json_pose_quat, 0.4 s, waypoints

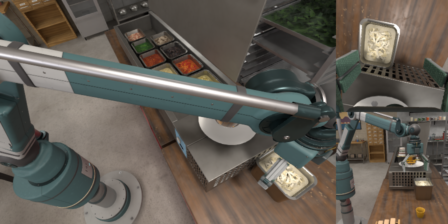R 889 -538 210, 3 -5 -100, -98 -21 -2, 160. Camera 552 -579 779, 17 59 -79, 90 -43 -13
{"arm": {"position": [0.889, -0.538, 0.210], "rotation": [0.009, 0.778, -0.628, 0.028], "gripper": 0.160}}

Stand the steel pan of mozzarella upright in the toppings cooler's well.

{"arm": {"position": [0.946, -0.550, 0.176], "rotation": [0.002, 0.719, -0.695, 0.000]}}
